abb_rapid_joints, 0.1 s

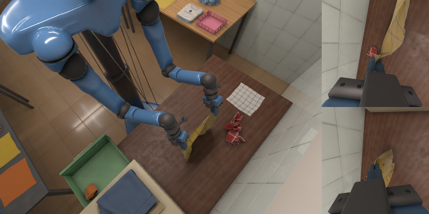R joints -20 17 107 -10 -95 86, 594 -70 340, 51 0 -86, -81 -35 -47, 2. L joints 1 14 112 8 -96 -86, 593 194 340, 50 -12 -86, -87 -7 -49, 5. Torso joints 836. Base. Camera 686 -232 1232, -35 24 -90, 70 71 -8
T_ROB_R: MoveAbsJ [-19.9,17.2,107.0,-10.0,-95.3,85.9], vmax, fine, tool0;
T_ROB_R: g_MoveTo 1.8;
T_ROB_L: MoveAbsJ [0.8,13.7,112.0,7.5,-95.6,-85.9], vmax, fine, tool0;
T_ROB_L: g_MoveTo 5.5;
Set_torso [836.2];
Set_base [0.0,0.0,0.0];

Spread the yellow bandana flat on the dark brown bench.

T_ROB_R: MoveAbsJ [-20.0,17.2,107.0,-10.0,-95.2,85.8], vmax, fine, tool0;
T_ROB_R: g_MoveTo 4.6;
T_ROB_L: g_MoveTo 4.1;
Set_base [0.0,0.1,0.0];
